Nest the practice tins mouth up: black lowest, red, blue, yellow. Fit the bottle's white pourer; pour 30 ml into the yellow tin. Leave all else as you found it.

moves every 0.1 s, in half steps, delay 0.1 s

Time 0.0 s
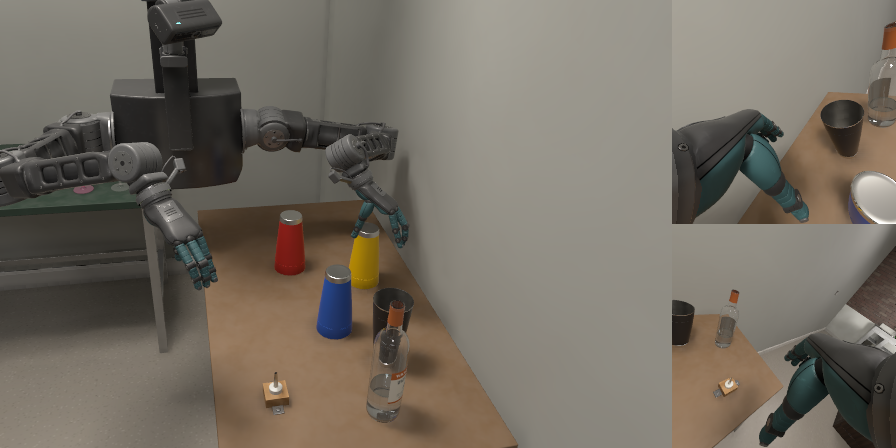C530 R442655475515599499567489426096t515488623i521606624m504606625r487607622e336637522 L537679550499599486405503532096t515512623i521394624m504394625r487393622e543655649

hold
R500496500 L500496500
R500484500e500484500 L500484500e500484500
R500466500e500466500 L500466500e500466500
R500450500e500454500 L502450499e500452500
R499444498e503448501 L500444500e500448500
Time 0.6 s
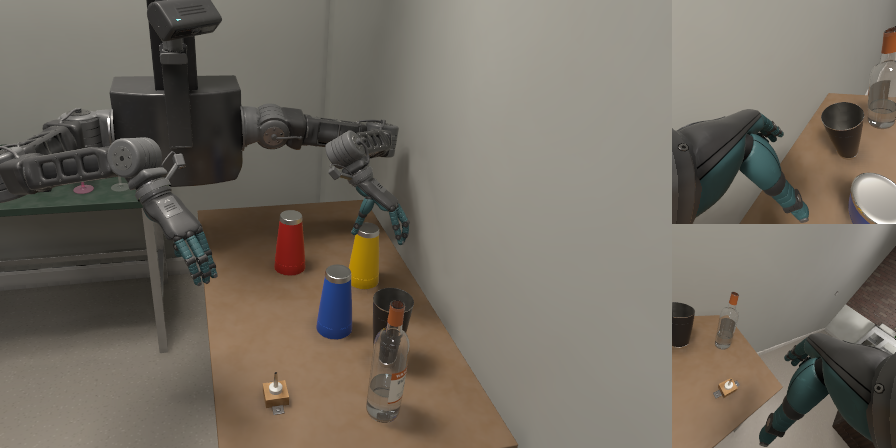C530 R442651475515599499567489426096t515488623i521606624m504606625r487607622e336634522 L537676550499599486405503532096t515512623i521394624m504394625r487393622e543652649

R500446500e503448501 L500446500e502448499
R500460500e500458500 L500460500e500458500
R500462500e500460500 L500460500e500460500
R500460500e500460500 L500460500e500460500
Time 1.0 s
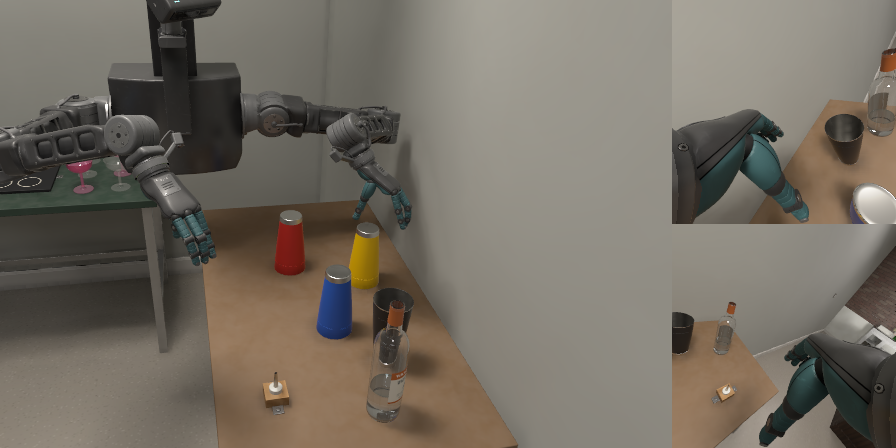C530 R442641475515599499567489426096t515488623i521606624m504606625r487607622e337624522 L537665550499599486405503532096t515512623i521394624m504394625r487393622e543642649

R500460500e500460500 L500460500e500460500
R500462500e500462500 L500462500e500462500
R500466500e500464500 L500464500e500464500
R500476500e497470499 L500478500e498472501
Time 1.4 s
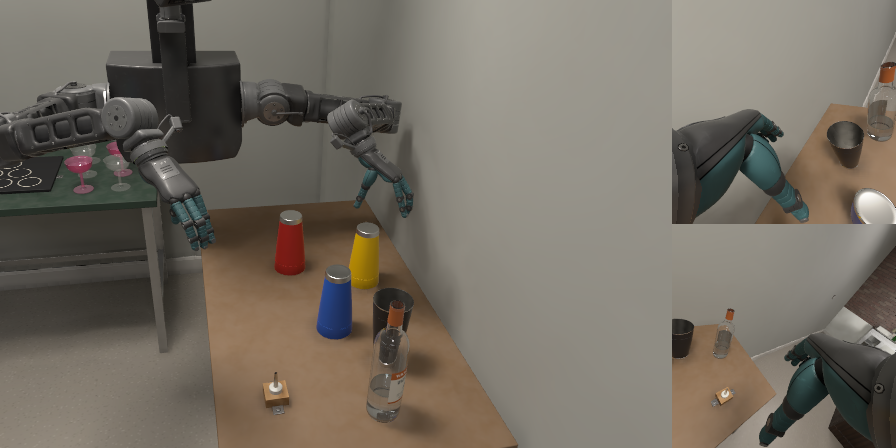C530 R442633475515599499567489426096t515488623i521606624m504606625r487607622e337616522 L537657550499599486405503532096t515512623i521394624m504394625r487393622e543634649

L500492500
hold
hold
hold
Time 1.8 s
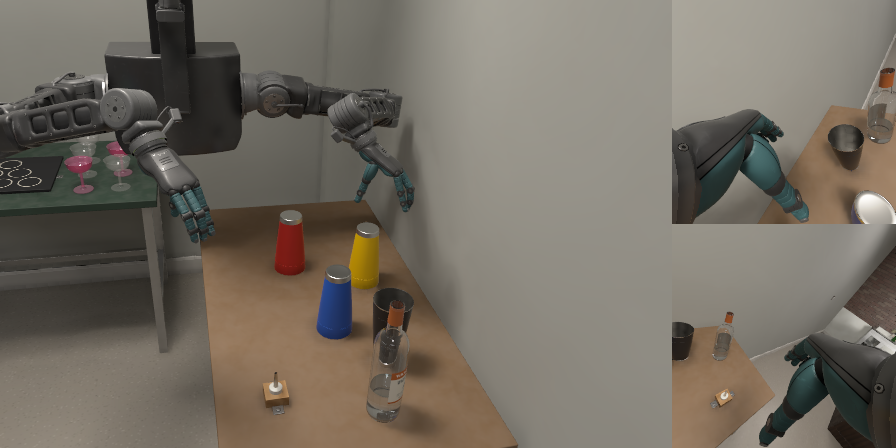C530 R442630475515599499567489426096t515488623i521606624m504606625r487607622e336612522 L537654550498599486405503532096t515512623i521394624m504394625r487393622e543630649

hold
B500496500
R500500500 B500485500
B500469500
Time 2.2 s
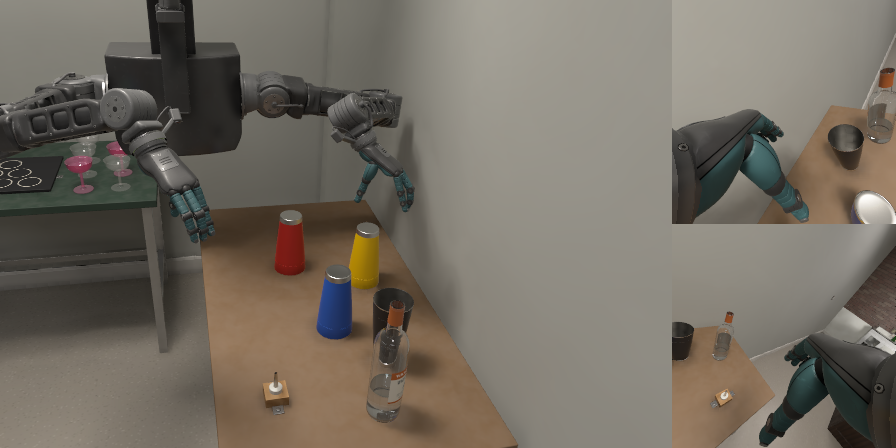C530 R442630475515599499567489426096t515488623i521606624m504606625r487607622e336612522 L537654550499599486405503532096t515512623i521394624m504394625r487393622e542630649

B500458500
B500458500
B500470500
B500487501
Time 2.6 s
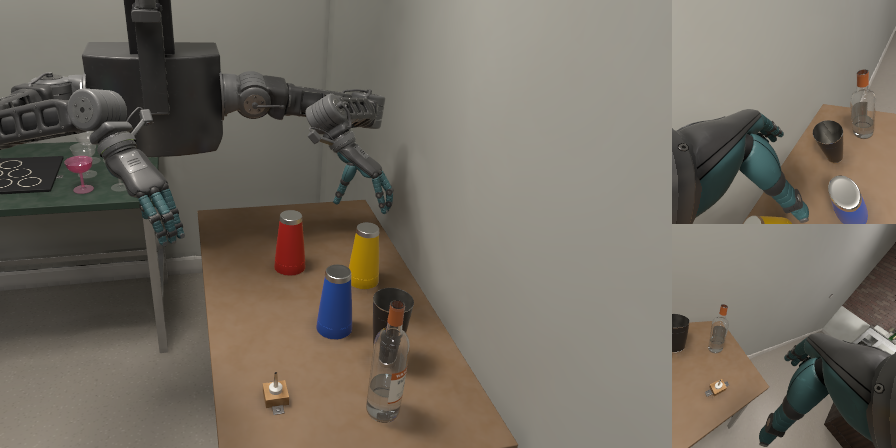C530 R427630471515599499567489426096t515488623i521606624m504606625r487607622e322612518 L522655546498599486405503532096t515512623i521394624m504394625r487393622e528630645

B500498505
B500501512
B500500520
B500498527
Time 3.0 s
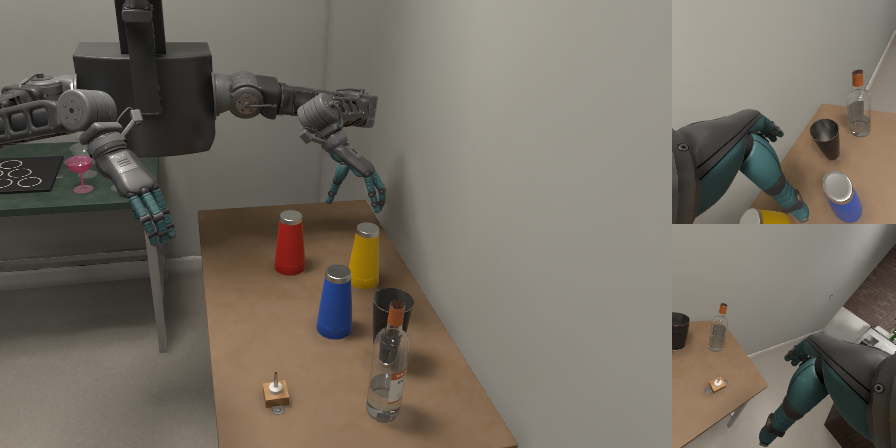C530 R427630471515599499568489428096t515488623i521606624m504606625r487607622e320612517 L520654547499599486405503531096t515512623i521394624m504394625r487393622e525630646

B500496535
B499495542
B499494549
B500493555
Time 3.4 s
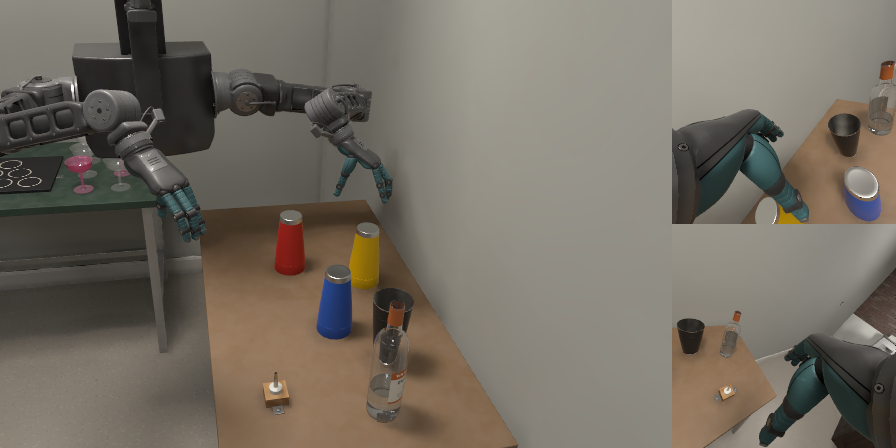C530 R439630476515599500574489434096t515488623i521606624m504606625r487607622e329612511 L525654560500599486402503522096t515512623i521394624m504394625r487393622e521630659

B499492562
B498491567
B498490572
B497490576
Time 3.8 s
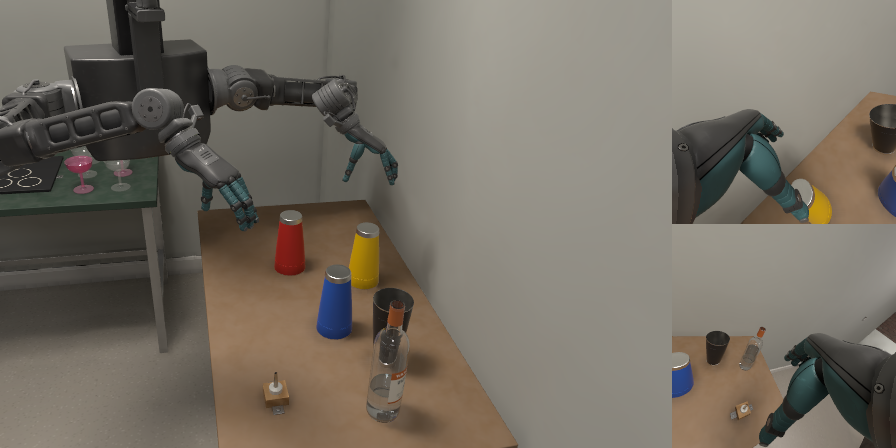C530 R461630487515599503585489448096t515488623i521606624m504606625r487607622e346612503 L531654585502599486400503505096t515512623i521394624m504394625r487393622e509630682

B496490581
B496490584
B495489586
B494489587
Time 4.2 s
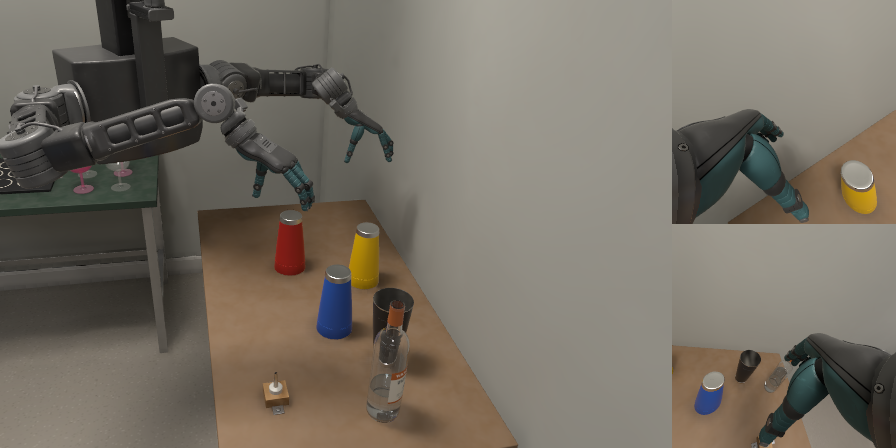C530 R485630508513599506594489468096t515488623i521606624m504606625r487607622e370612497 L531654619506599487402503482096t515512623i521394624m504394625r487393622e489630708

B493489589
B492490590
B492490590
B491491588
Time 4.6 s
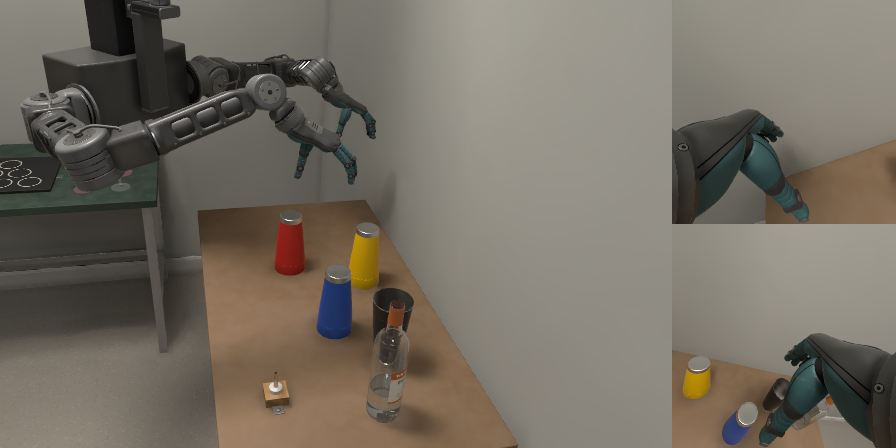C530 R505630538511599509599489493096t515488623i521606624m504606625r487607622e396612499 L522654657509599488409503458096t515512623i521394624m504394625r487393622e458631733

B491492587
B491492584
B491493582
B491495578
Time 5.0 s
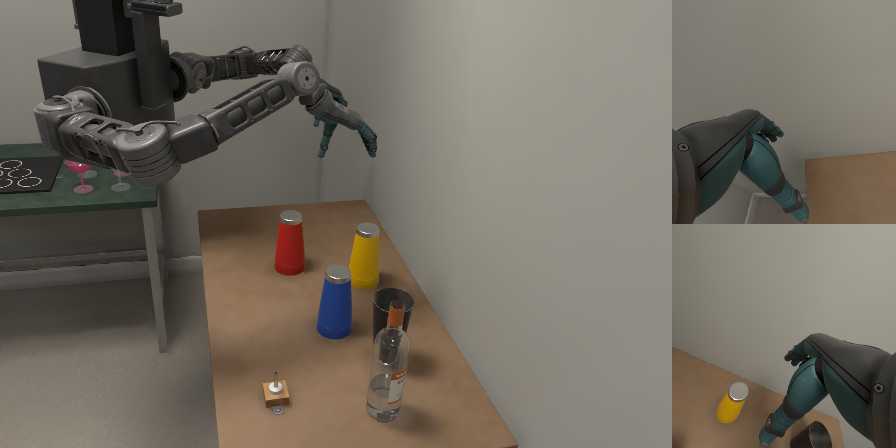C530 R516630572509599512598489517096t515488623i521606624m504606625r487607622e420612508 L503654692511599491422503437096t515512623i521394624m504394625r487393622e423631750

B492496574
B492496569
B492497563
B493498557
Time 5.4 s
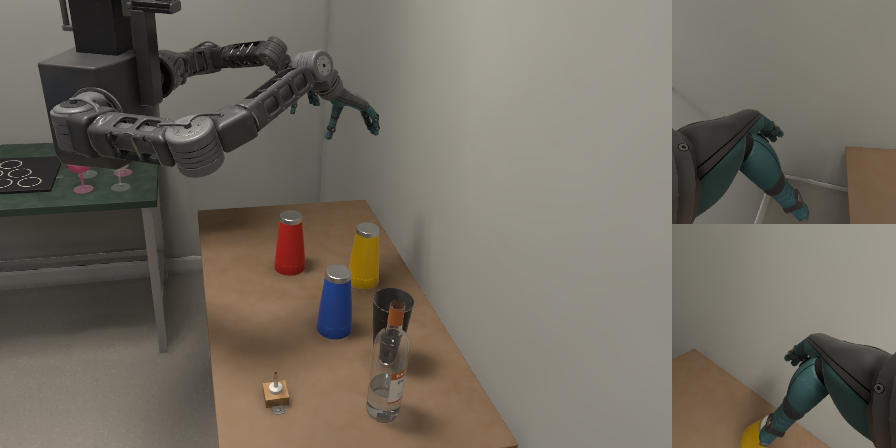C530 R518630605506599514592489538096t515488623i521606624m504606625r487607622e438612521 L481654719513599494437503422096t515512623i521394624m504394625r487393622e390631758

B494498551
B495498545
B496499538
B497500530
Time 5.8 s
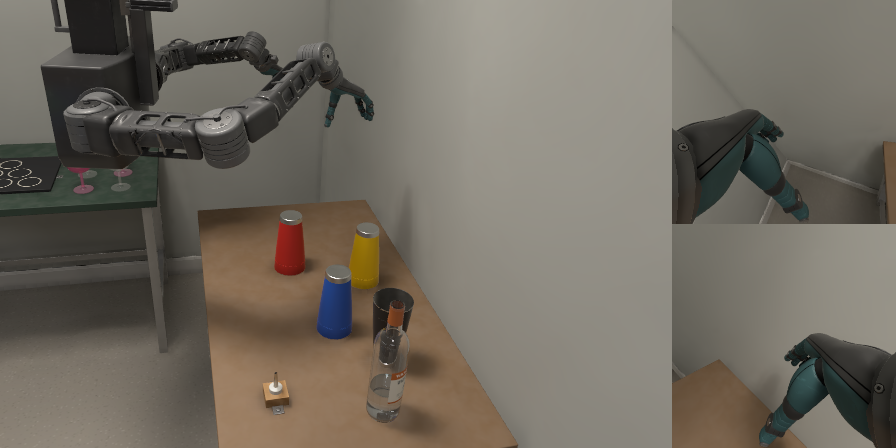C530 R516630628504599514585489551096t515488623i521606624m504606625r487607622e449612533 L461654735514599496450503414096t515512623i521394624m504394625r487393622e365630760

B498500522
B498499515
hold
hold
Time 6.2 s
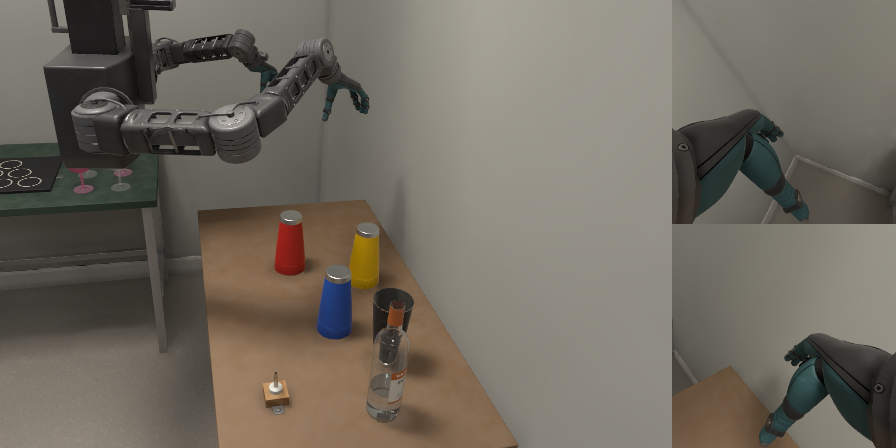C530 R514630638503599515581489557096t515488623i521606624m504606625r487607622e454612540 L452654742514599497456503410096t515512623i521394624m504394625r487393622e354630760

hold
hold
hold
hold
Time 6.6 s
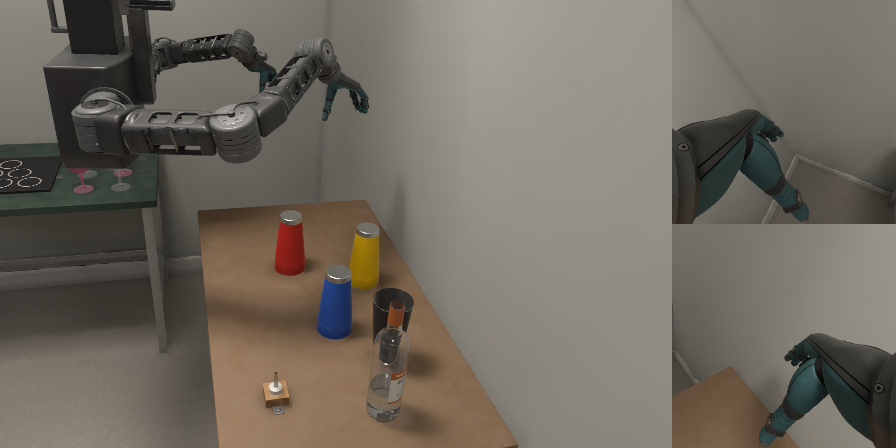C530 R514630639503599515581489557096t515488623i521606624m504606625r487607622e454612540 L451654742514599497456503410096t515512623i521394624m504394625r487393622e354630760

hold
E495500
E475501
E444502
E408503
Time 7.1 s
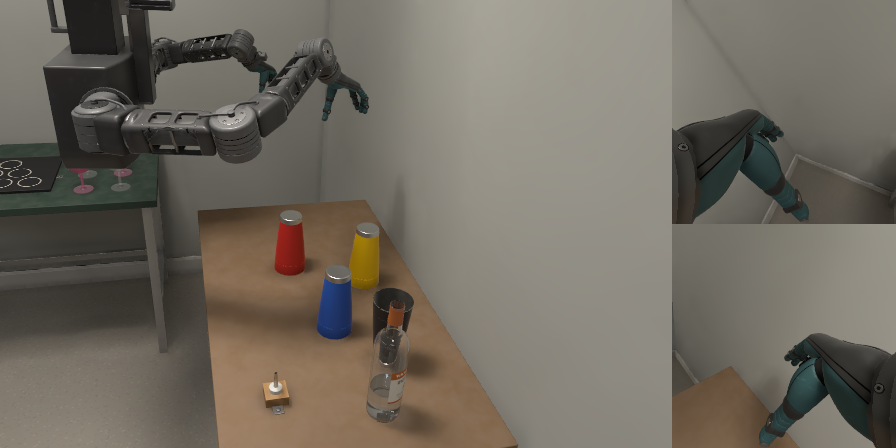C530 R514630639503599515581489557096t515488623i521606624m504606625r487607622e454612540 L451654742514599497456503410096t515512623i521394624m504394625r487393622e354630760

E379503
E363504
E363504
E379503
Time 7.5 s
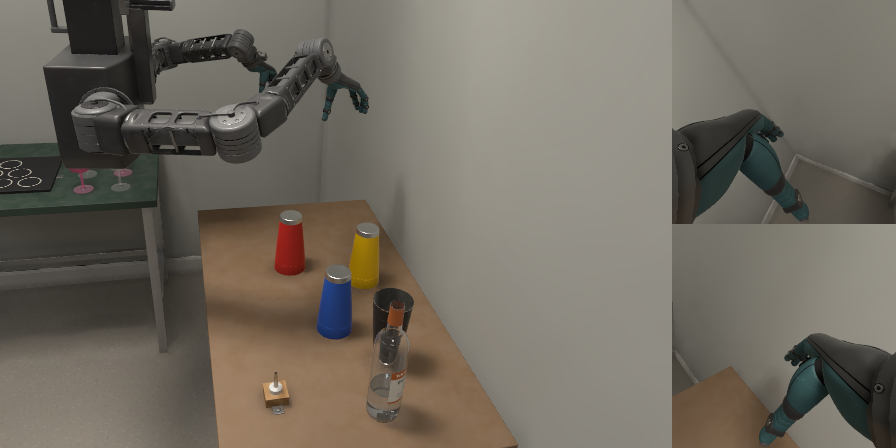C530 R514630639503599515581489557096t515488623i521606624m504606625r487607622e454612540 L451654742514599497456503410096t515512623i521394624m504394625r487393622e354630760

E408502
hold
hold
hold
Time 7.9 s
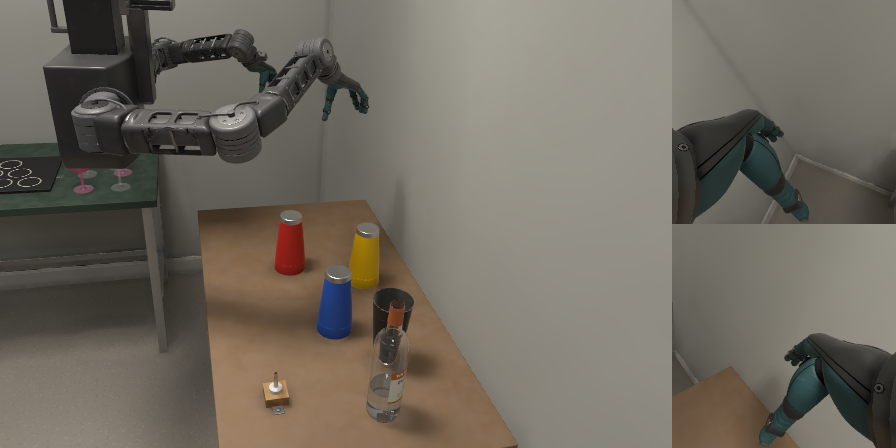C530 R514630639503599515581489557096t515488623i521606624m504606625r487607622e454612540 L451654742514599497456503410096t515512623i521394624m504394625r487393622e354630760

hold
hold
hold
hold
R496510498513506511500
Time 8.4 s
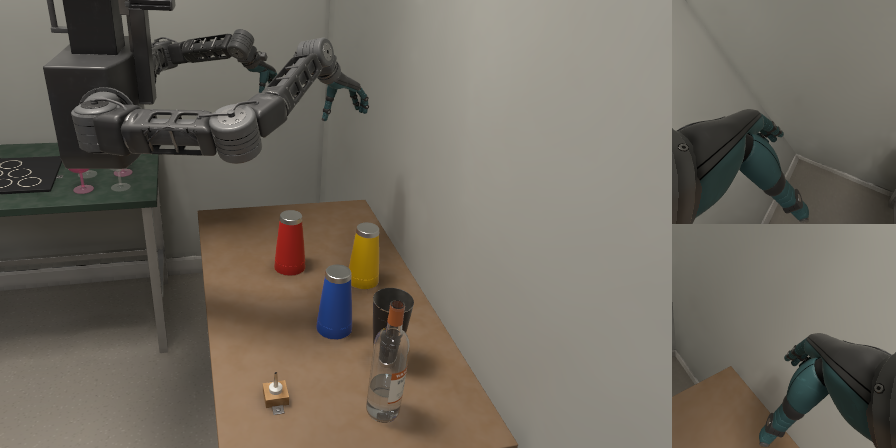C530 R514630639503599515581489557096t515488623i521606624m504606625r487607622e454612540 L451654742514599497456503410096t515512623i521394624m504394625r487393622e354630760

R490522497526512522500
R486534495537516533500
R482536495541518539500
R482540495543522543500
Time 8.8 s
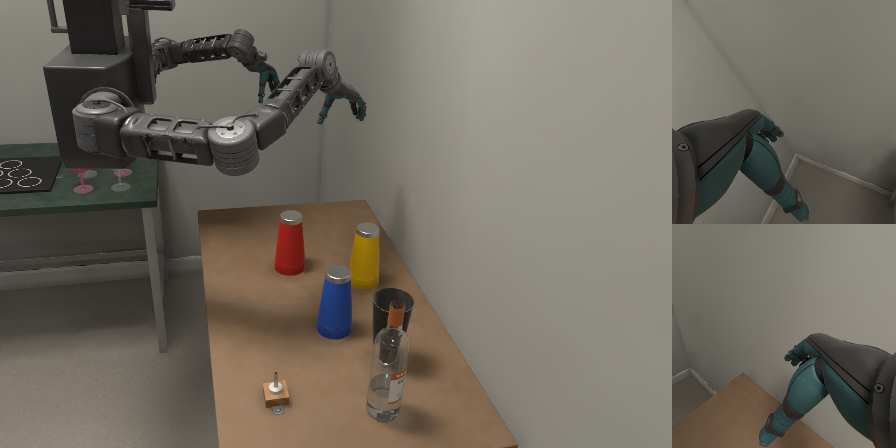C530 R511635639489594533587493548096t515488623i521606624m504606625r487607622e453618536 L451654742514599497456503410096t515512623i521394624m504394625r487393622e354630760

R480540495543522545500
R478542496543522545500
R478542496544522547500
R478542496542522547500
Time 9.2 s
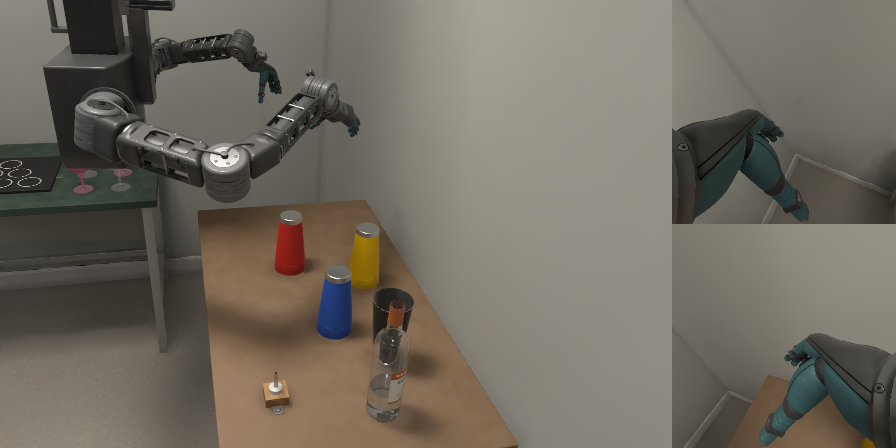C530 R506642639470572563593509534096t515488623i521606624m504606625r487607622e450630528 L451654742514599497456503410096t515512623i521394624m504394625r487393622e354630760

R477542494542522547500
R476544496542520547500
R474544496542520547500
R474544496540520547500
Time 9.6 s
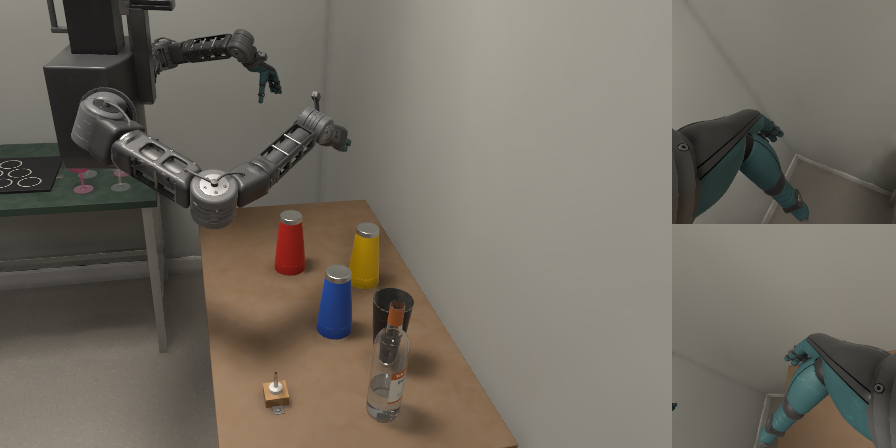C530 R501650639462538584591531527096t515488623i521606624m504606625r487607622e444643521 L451654742514599497456503410096t515512623i521394624m504394625r487393622e354630760

R472544496540522549500
R472544496540522549500
R469542494540520549500
R469542494540520547500
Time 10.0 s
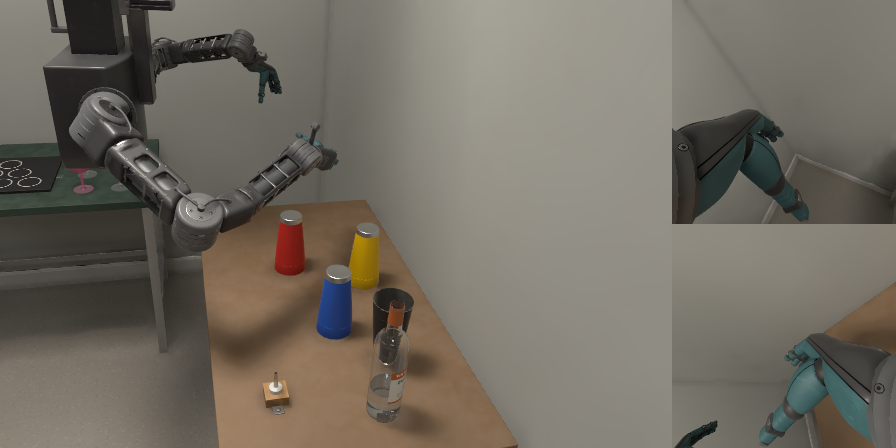C530 R495657639470500595580554525096t515488623i521606624m504606625r487607622e436654516 L451654742514599497456503410096t515512623i521394624m504394625r487393622e354630760

R470542496540520549500
R468542496540522549500
R468542496540522549500
R466540494540522547500
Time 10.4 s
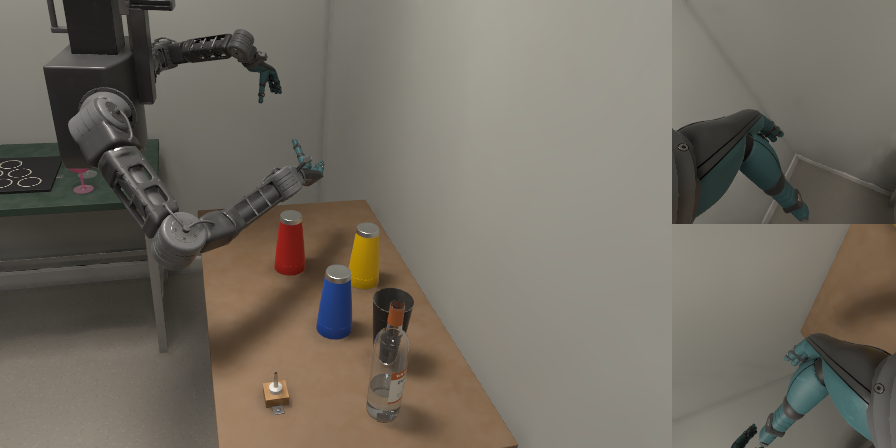C530 R490664638490466593563571533096t515488623i521606624m504606625r487607622e426665513 L451654742514599497456503410096t515512623i521394624m504394625r487393622e354630760

R466540494540522547500
R466540494538522549500
R468542494538522549500
R468540494538524549500
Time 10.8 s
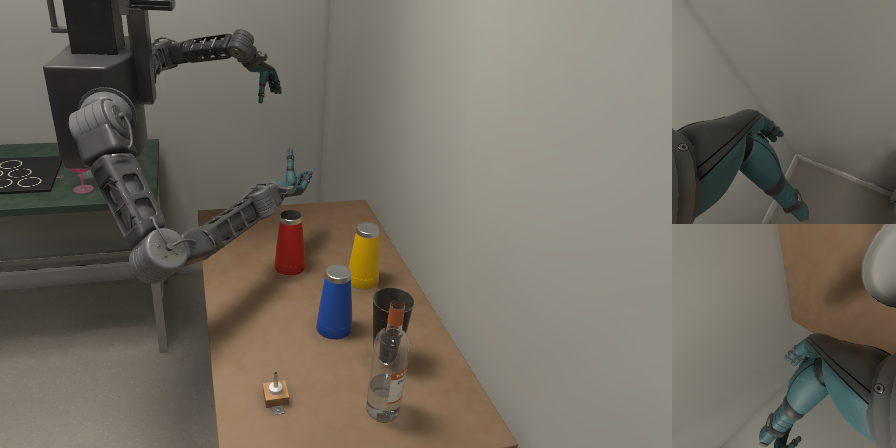C530 R484672636520443580543578545096t515488623i521606624m504606625r487607622e414675512 L451654742514599497456503410096t515512623i521394624m504394625r487393622e354630760

R468542494536526550500
R467540492536526550500
R469542488536524548500
R467542488536526548500
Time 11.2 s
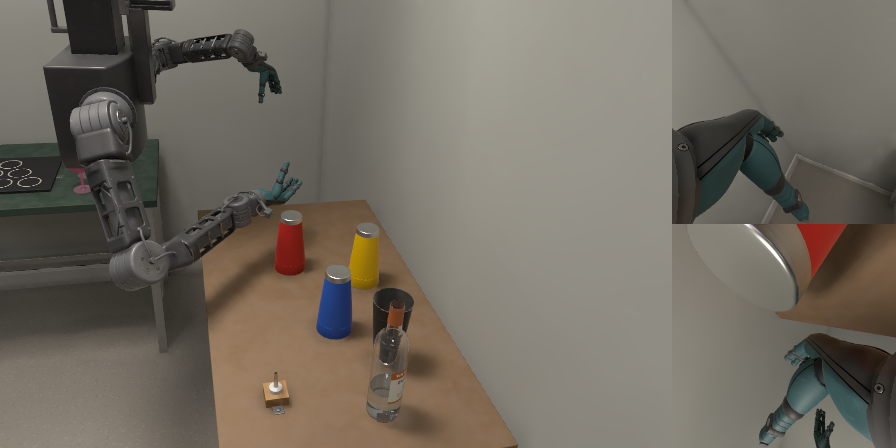C530 R479680633553438557525576559096t515488623i521606624m504606625r487607622e402684515 L452654742514599497456503410096t515512623i521394624m504394625r487393622e354630760

R467542488536526548500
R471540486536526550500e418534536
R473540484536528548500e419530538
R473538484536528548500e423524540
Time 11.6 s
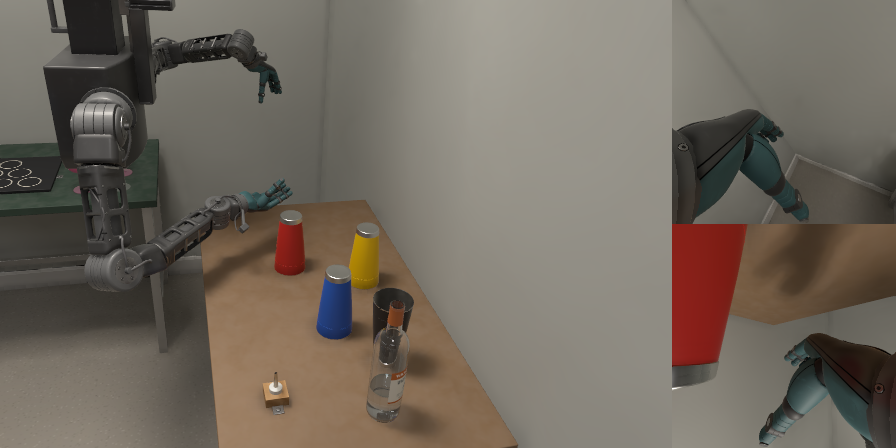C530 R473689629581450530513566574096t515488623i521606624m504606625r487607622e385692521 L451654742514599497456503410096t515512623i521394624m504394625r487393622e354630760

R475538484538528547500e425518542
R477540482537528545500e427514543
R477540482537530545500
R478540480537530543500
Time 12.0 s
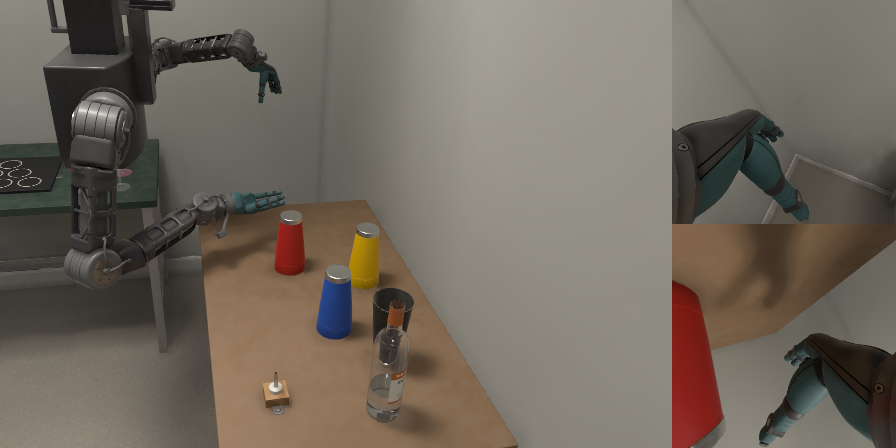C530 R469698625597476502510548587096t515488623i521606624m504606625r487607622e370696529 L451654742514599497456503410096t515512623i521394624m504394625r487393622e354630760

R482538479537532543500
R486538479537532543500
R488538479539534541500e465500537
R492538477539534539500e493500517
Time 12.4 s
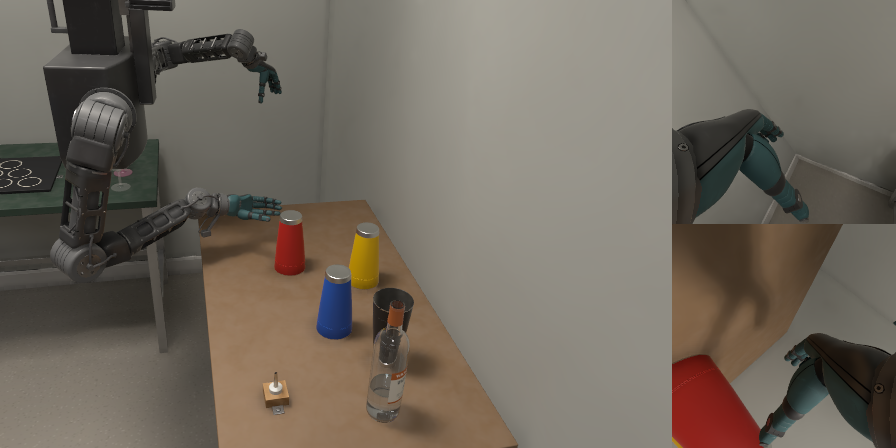C530 R465707619597509478519527594096t515488623i521606624m504606625r487607622e357697539 L451654742514599497456503410096t515512623i521394624m504394625r487393622e354630760

R496536474539534539500e510502505
R502534476539536537500e518506505
R506532477539536533500e523506506
R509528481532530526500e524506502
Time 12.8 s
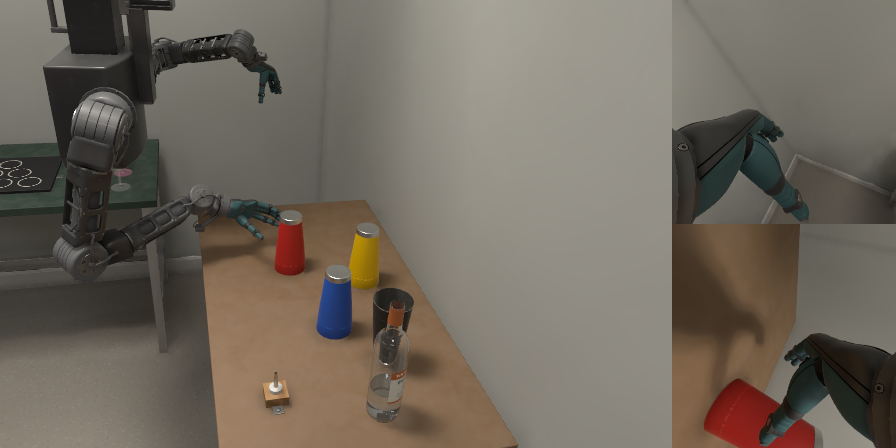C530 R464716614582542462538508592096t515488623i521606624m504606625r487607622e357697542 L451654742514599497456503410096t515512623i521394624m504394625r487393622e354630760

R511520483526524520500e524504498
R507512491515514513500e518504499
hold
hold
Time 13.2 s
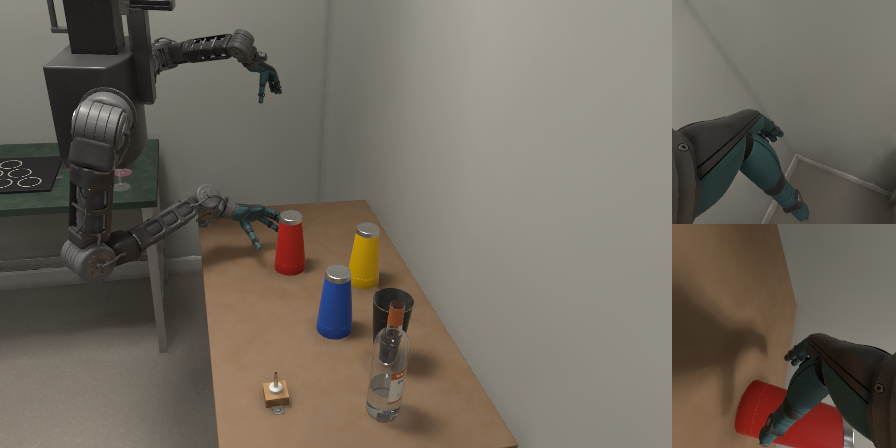C530 R465720611570558458551500586096t515488623i521606624m504606625r487607622e362698542 L451654742514599497456503410096t515512623i521394624m504394625r487393622e354630760

hold
hold
R519510483
R538524467
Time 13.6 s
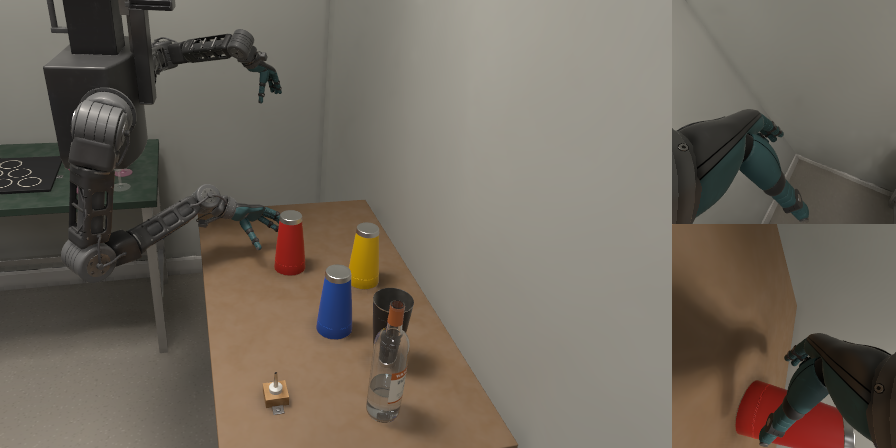C530 R465720611570558459551500586096t515488623i521606624m504606625r487607622e362698542 L451654742514599497456503410096t515512623i521394624m504394625r487393622e354630760

R553538458
R557544462
R552542468
R540534475
